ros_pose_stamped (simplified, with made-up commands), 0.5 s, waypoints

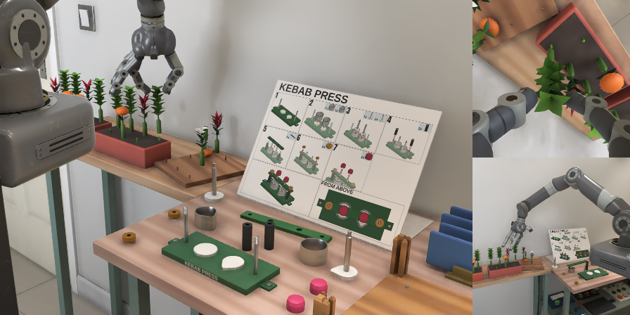R 763 203 214, 22 13 -97, -50 86 0, 31, tips 0 -28 176, 30 112 166, 0 26 179, -30 113 166. Camera -544 -671 583, 85 41 -34, 44 -90 1
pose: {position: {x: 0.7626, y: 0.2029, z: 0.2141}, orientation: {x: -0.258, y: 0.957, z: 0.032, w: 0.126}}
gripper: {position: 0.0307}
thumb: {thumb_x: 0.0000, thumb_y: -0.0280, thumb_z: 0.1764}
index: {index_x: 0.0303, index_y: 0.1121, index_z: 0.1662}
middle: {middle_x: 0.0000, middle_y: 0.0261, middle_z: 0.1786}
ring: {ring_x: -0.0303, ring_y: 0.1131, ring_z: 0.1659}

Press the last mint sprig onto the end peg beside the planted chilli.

pose: {position: {x: 0.7591, y: 0.2018, z: 0.2045}, orientation: {x: -0.258, y: 0.957, z: 0.032, w: 0.126}}
gripper: {position: 0.0156}
thumb: {thumb_x: 0.0000, thumb_y: -0.0245, thumb_z: 0.1755}
index: {index_x: 0.0303, index_y: 0.1122, index_z: 0.1661}
middle: {middle_x: 0.0000, middle_y: 0.0198, middle_z: 0.1775}
ring: {ring_x: -0.0303, ring_y: 0.1133, ring_z: 0.1655}
